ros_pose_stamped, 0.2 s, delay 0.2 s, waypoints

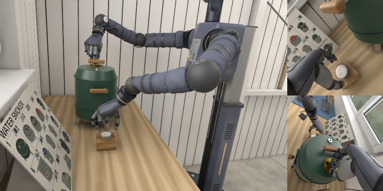R 612 -52 1078, 0 -1 -100, 26 97 0, 20, tips 15 30 124, 23 65 125, 6 65 125, -10 40 62, -21 39 56. L 527 236 843, 0 -1 -100, -100 7 0, 66, tips 15 -6 125, 23 -87 125, 6 -87 125, -10 -40 66, -22 -40 59. Base. Camera 474 1062 1251, -11 -95 -30, -99 9 8
right_pose: {position: {x: 0.6116, y: -0.0523, z: 1.0782}, orientation: {x: 0.129, y: 0.992, z: -0.003, w: 0.001}}
right_gripper: {position: 0.0200}
right_thumb: {thumb_x: 0.0148, thumb_y: 0.0300, thumb_z: 0.1237}
right_index: {index_x: 0.0235, index_y: 0.0646, index_z: 0.1247}
right_middle: {middle_x: 0.0058, middle_y: 0.0655, middle_z: 0.1247}
right_ring: {ring_x: -0.0098, ring_y: 0.0402, ring_z: 0.0620}
right_little: {little_x: -0.0209, little_y: 0.0394, little_z: 0.0563}
left_pose: {position: {x: 0.5271, y: 0.2359, z: 0.8431}, orientation: {x: 0.681, y: -0.733, z: 0.004, w: 0.003}}
left_gripper: {position: 0.0655}
left_thumb: {thumb_x: 0.0151, thumb_y: -0.0061, thumb_z: 0.1247}
left_index: {index_x: 0.0234, index_y: -0.0865, index_z: 0.1253}
left_middle: {middle_x: 0.0065, middle_y: -0.0868, middle_z: 0.1254}
left_ring: {ring_x: -0.0099, ring_y: -0.0398, ring_z: 0.0656}
left_little: {little_x: -0.0216, little_y: -0.0395, little_z: 0.0592}
base: {forward: 0.0000, left: 0.0000, turn_left: 0.000}

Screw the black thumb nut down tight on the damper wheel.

right_pose: {position: {x: 0.6118, y: -0.0503, z: 1.0782}, orientation: {x: 0.507, y: 0.862, z: -0.004, w: 0.001}}
right_gripper: {position: 0.0055}
right_thumb: {thumb_x: 0.0168, thumb_y: 0.0490, thumb_z: 0.1178}
right_index: {index_x: 0.0226, index_y: 0.0544, index_z: 0.1221}
right_middle: {middle_x: 0.0059, middle_y: 0.0547, middle_z: 0.1211}
right_ring: {ring_x: -0.0097, ring_y: 0.0402, ring_z: 0.0580}
right_little: {little_x: -0.0202, little_y: 0.0406, little_z: 0.0534}
left_pose: {position: {x: 0.5263, y: 0.2369, z: 0.8436}, orientation: {x: 0.681, y: -0.733, z: 0.004, w: 0.003}}
left_gripper: {position: 0.0654}
left_thumb: {thumb_x: 0.0152, thumb_y: -0.0061, thumb_z: 0.1247}
left_index: {index_x: 0.0234, index_y: -0.0867, index_z: 0.1253}
left_middle: {middle_x: 0.0058, middle_y: -0.0867, middle_z: 0.1254}
left_ring: {ring_x: -0.0099, ring_y: -0.0397, ring_z: 0.0656}
left_little: {little_x: -0.0217, little_y: -0.0397, little_z: 0.0586}
base: {forward: 0.0000, left: 0.0000, turn_left: 0.001}
